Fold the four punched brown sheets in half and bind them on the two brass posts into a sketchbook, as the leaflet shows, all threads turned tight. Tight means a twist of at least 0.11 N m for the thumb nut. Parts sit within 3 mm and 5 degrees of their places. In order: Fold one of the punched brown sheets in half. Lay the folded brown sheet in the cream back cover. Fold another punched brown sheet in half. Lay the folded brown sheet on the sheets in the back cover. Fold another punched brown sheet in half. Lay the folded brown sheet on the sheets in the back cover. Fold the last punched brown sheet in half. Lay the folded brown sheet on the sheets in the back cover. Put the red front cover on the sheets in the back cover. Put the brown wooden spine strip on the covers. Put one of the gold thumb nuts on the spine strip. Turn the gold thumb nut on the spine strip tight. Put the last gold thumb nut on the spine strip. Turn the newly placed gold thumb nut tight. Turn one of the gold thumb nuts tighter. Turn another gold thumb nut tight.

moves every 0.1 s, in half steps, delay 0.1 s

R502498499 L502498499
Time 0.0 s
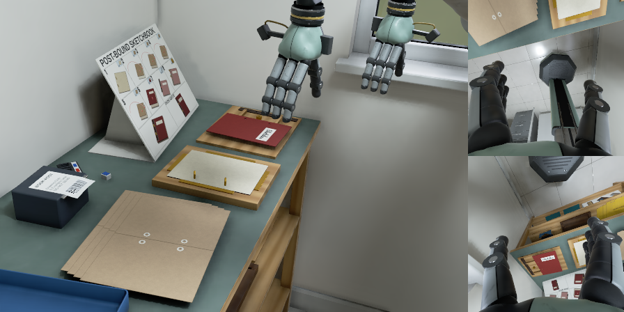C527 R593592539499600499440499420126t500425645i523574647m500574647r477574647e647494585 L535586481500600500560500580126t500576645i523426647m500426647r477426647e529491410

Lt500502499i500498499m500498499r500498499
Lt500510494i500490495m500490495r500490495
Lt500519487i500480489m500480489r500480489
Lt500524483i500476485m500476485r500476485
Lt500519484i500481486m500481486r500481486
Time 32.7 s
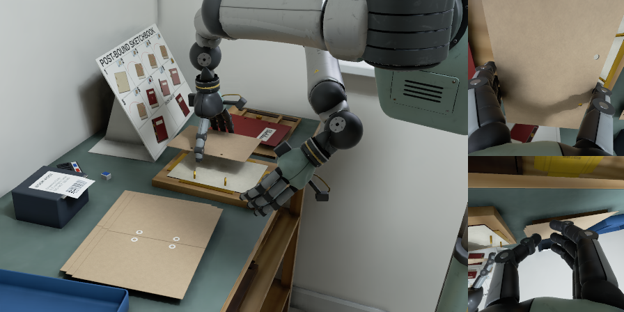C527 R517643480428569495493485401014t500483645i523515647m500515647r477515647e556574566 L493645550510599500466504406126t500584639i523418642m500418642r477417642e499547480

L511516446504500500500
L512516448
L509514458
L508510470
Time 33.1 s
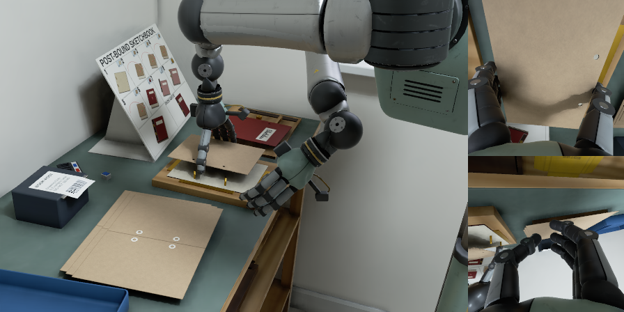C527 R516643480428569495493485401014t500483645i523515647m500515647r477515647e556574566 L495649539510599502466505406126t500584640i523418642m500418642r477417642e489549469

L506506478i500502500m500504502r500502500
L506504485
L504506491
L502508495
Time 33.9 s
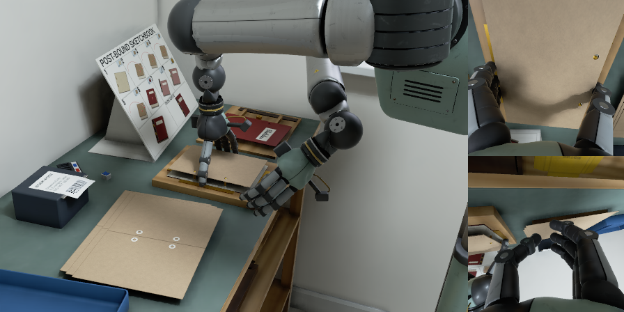C527 R517643480428569495493485401014t500483645i523515647m500515647r477515647e556574566 L496653535511599502466505406126t500584640i523418642m500418642r477418641e488551466

hold
L501500497t500498502i500501501m500502501r500501501
L501502497t500501500i500499500m500499500r500499500
hold
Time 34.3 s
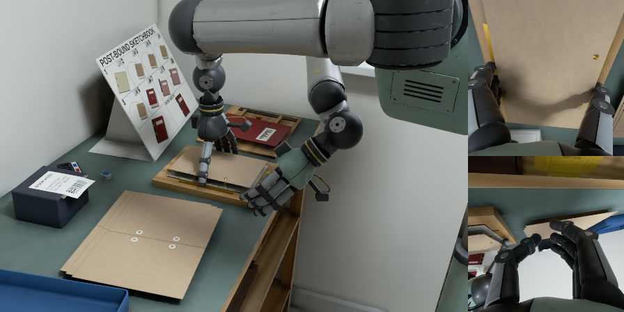C527 R517643480428569495493485401014t500483645i523515647m500515647r477515647e556574566 L496653535510599501466505406126t500585639i523418642m500417642r477417641e488551466

Lt500500499i500499499m500499499r500499499
Lt500501499i500499499r500499499
Lt500502498i500499498m500499498r500498498
Lt500504497i500497498m500497498r500497498
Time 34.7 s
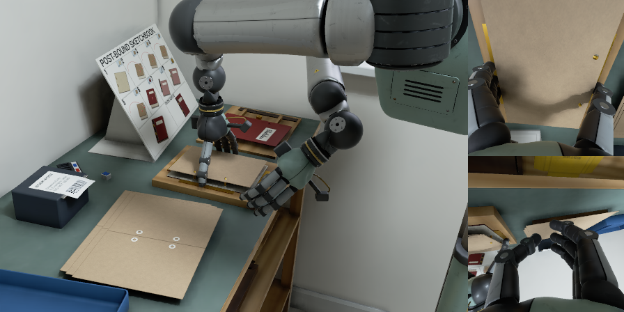C527 R517643480428569495493485401014t500483645i523515647m500515647r477515647e556574566 L496654535510599501466505406126t500586638i523417641m500416641r477416640e488551467

Lt500504497i500497498m500497498
Lt500504497
hold
L503496494502500503500t500499501i500503502m500504503r500502502
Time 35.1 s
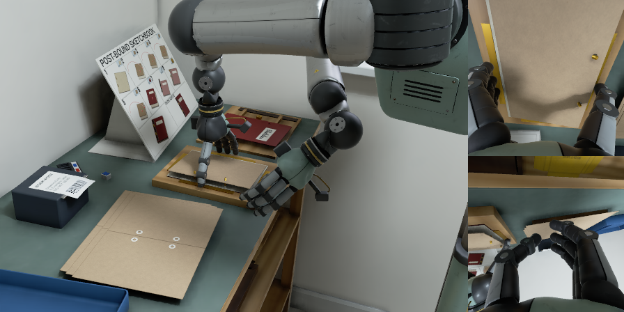C527 R517643480428569495493485401014t500483645i523515647m500515647r477515647e556574566 L496654535510599502466505406126t500590635i523414639m500414639r477414639e488551466

L505490488502500508500t500494504i500506504m500508505r500506504
L506484483501500511500t500491507i500509506m500511506r500509506
L508482482502500512500t500490506i500510506m500511505r500511506
L505470481507500508500t500490506i500511504m500511503r500512504
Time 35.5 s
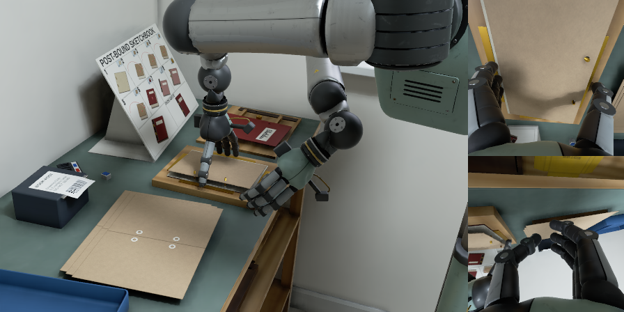C527 R517643480428569495493485401014t500483645i523515647m500515647r477515647e556574566 L497651532503600503466504406126t500583641i523422644m500424645r477422644e485549463

L499448478513500499500t500490505i500511503m500509502r500512503
L491444459516496496500t500491503i500510501m500509501r500509501e457472419
L488460429515494494500t500492501i500510500m500509500r500509500e455480395
L486478405511492496500t500493500i500510500m500511500r500510500e460494380
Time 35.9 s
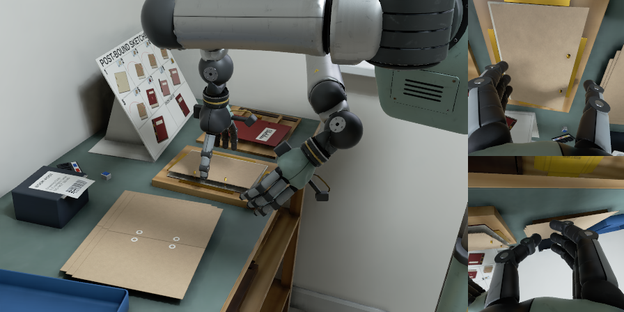C527 R516643480428569495493485401014t500483645i523515647m500515647r477515647e555573565 L495641523504599514468514406118t500572645i523436647m500436647r477435647e476544445

L487492395508488498500t500493500i500510500m500511500r500510500e471502379
L489498390508488498500t500492500i500510500m500511500r500510500e481498376
L490502391508490498500t500490500i500511500m500511500r500511500
L489502390506488499500t500490500i500511500m500511500r500511500
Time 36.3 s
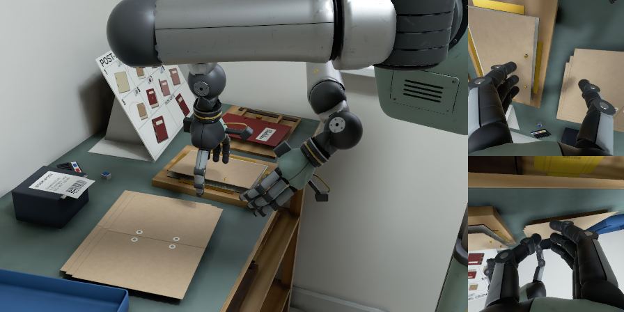C527 R516643480428569495493485401014t500483645i523515647m500515647r477515647e555573565 L492640499504598521476521405096t500563645i523448647m500450647r477448647e472544417

L489502390505488497500t500490500i500512500m500511500r500511500
L489502394506490499500t500490500i500512500m500511500r500511500
L492502395506490499500t500490500i500505500m500505500r500510500
R488500507 L493502394506488499500t500489500i500505500m500505500r500505500
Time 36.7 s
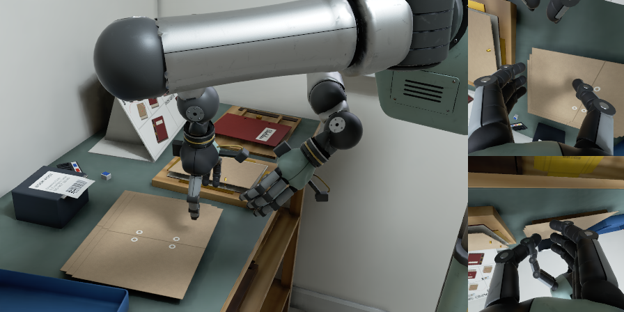C527 R516643480428569495493485401014t500483645i523515647m500515647r477515647e555573565 L489641478503597526484526405075t500553645i523461647m500461647r477460647e475544395

R461500520 L492502395506488499500t500489500i500504500r500504500
R439502527 L492502395506490499500t500489500m500503500
R436502529 L493502396506490499500t500501500i500501500m500501500r500501500
R436502529 L493502398506488499500t500495499i500505499m500505499r500504499
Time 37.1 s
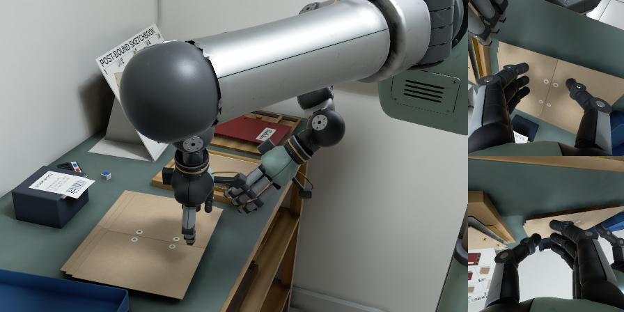C527 R505644484428569495493485401014t500483645i523515647m500515647r477515647e554568568 L486642452501595531493531405060t500542645i523464647m500464647r477465647e492543362

R436502529 L494502400508488498500t500499500i500501500m500501500r500501500
R436500529500500500500 L494500400508490498500t500495499
R437500526e494482501 L495500404506490499500t500498499i500499500m500499500
R451502523e492484498 L496498427504490500500t500492499i500504500m500503500r500504500
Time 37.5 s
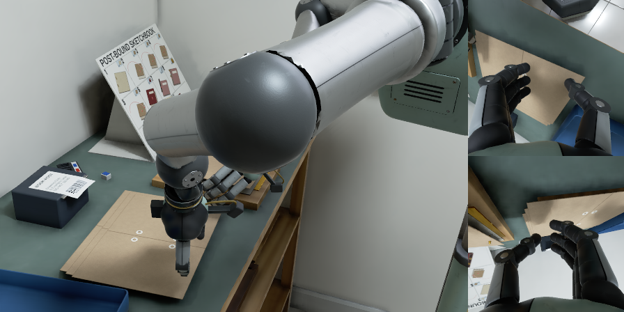C527 R490644490428569495493485401014t500483645i523515647m500515647r477515647e553563569 L485642430499593537501537407056t500539645i523466647m500466647r477466647e512538344

R477500513e496490500 L499498466t500499500i500499500m500499500r500499500
Re499498498 Lt500499500r500499500
R503498501
L503500501
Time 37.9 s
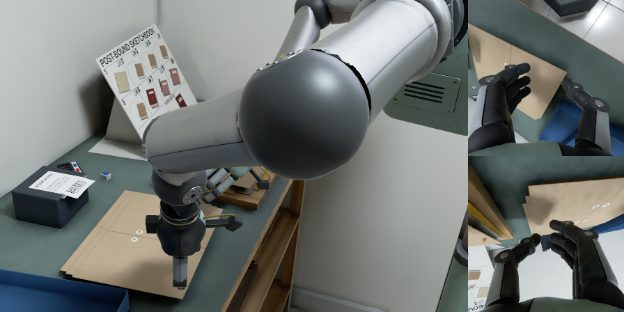C527 R487645492428569495493485401014t500483645i523515647m500515647r477515647e552562569 L484642426499593537503538407054t500537644i523465647m500465647r477466647e516537342

R508494523500504500500
R514488566500510500500
R515484597500514500500e539472558
R517486608500514500500e545466560
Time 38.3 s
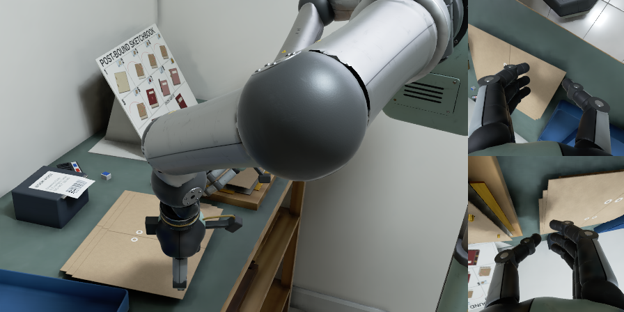C527 R489643504428569500486485402014t500483645i523515647m500515647r477515647e558558577 L484643426499593537504537407054t500537644i523465647m500465647r477466647e516537342

R515496597500512500500e543470552
R513510580e535476538
R507520553500504500500e519484522
R503520526e506498506
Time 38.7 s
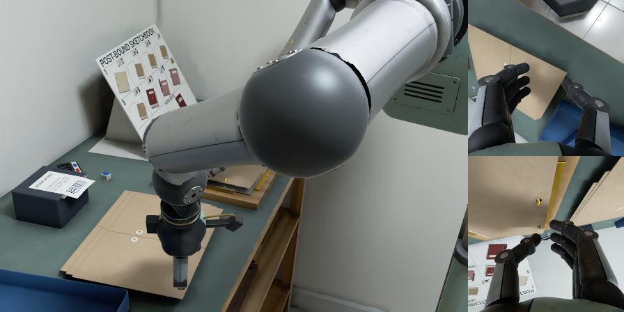C527 R491644522428569504481485403014t500483645i523515647m500515647r477515647e565553586 L484642426499593537503537407054t500537644i523465647m500465647r477466647e516537342

R501516506
R501514502
R502514503
R502516503
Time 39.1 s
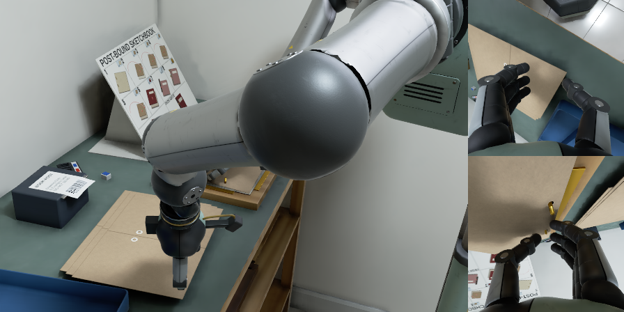C527 R490648523428569504480485403014t500483645i523515647m500515647r477515647e565554585 L484642426499593537504537407054t500537644i523465647m500465647r477466647e516537342

R501512502
hold
R502492499
R502470495
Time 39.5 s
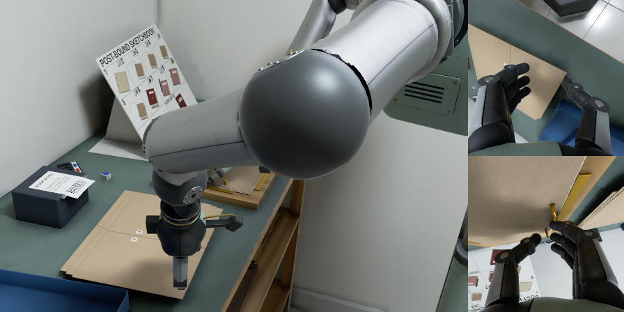C527 R490649523428569504480485403014t500483645i523515646m500515647r477515647e565555585 L484642426499593537503537407054t500537644i523465647m500465647r477466647e516537342

R497462474500496500500
R496474443501492502500e473502476
R494492419501492502500e458518457
R490500409500490500500e457528448
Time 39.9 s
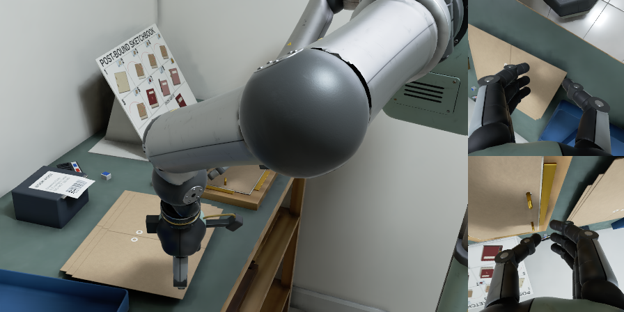C527 R489644511427569501485485402014t500483645i523515647m500515647r477515647e560556580 L484642426499593537503537407054t500537644i523465647m500465647r477466647e516537342

R490502409500490500500e461532446
R491502406500490500500e462534441
R495500429500492500500e473524456
R500498468
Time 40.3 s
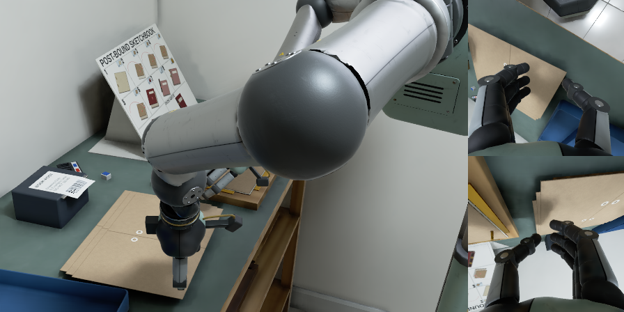C527 R486644492428569496492486401014t500483645i523515647m500515647r477515647e553562569 L484642426499593537504537407054t500537644i523465647m500465647r477466647e516537342

hold
R503500501
R503500501
R503508501 L501510497
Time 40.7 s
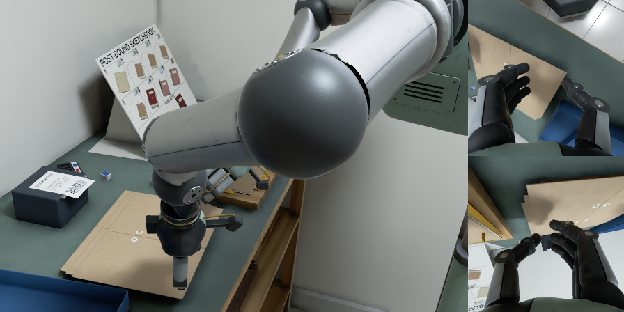C527 R486645492428569496492485401014t500483645i523515647m500515647r477515647e552563569 L484642426499593537503537407054t500537644i523465647m500465647r477466647e516537342

R503524501 L499534494
R503532501 L497546495
R504524503 L498542497
R503512501 L502532499
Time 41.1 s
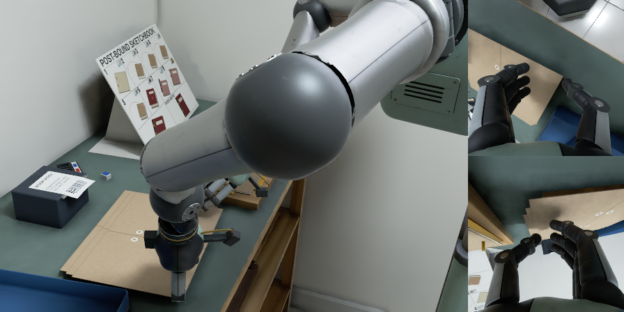C527 R486650492428569496492485401014t500483645i523515647m500515647r477515647e552563567 L483650425499593537504537407054t500537644i523465647m500465647r477466647e513538344

L504524500
L503516505
L504504516
L506492522t500500501
